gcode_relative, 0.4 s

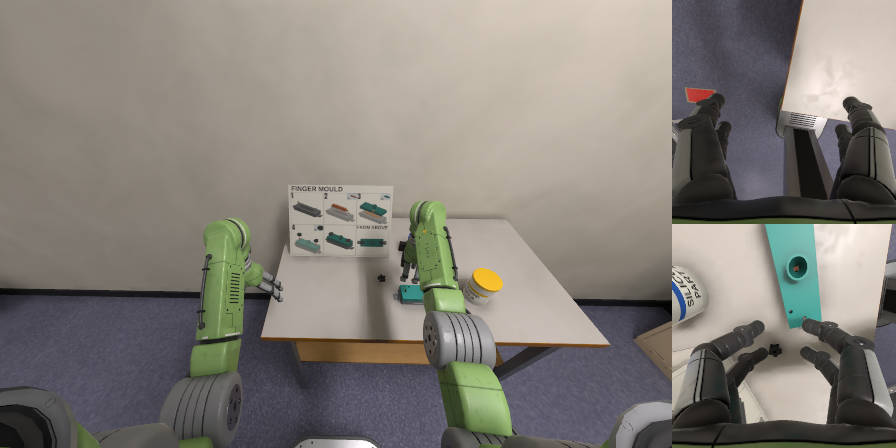R 585 -240 109, 0 -1 -100, -98 22 0, 41, tips 18 -29 145, 18 28 146, -18 27 145, -18 -28 145. L 467 251 138, 0 0 -100, 16 -99 0, 126, tips 18 74 147, 18 -74 147, -18 -74 147, -18 74 147. Base. Camera 117 1 747, 74 1 -67, 2 -100 0

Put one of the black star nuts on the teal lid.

T1 G91 G1 X34.0 Y62.5 Z-27.4 A0.3 B0.2 C-12.0 S43.3
T1 M100 (thumb) 0.0 -11.1 3.4
T1 M100 (index) 0.0 15.7 4.3
T1 M100 (middle) 0.0 15.2 4.3
T1 M100 (ring) 0.0 -15.8 4.3
T2 G91 G1 X0.5 Y0.7 Z-0.4
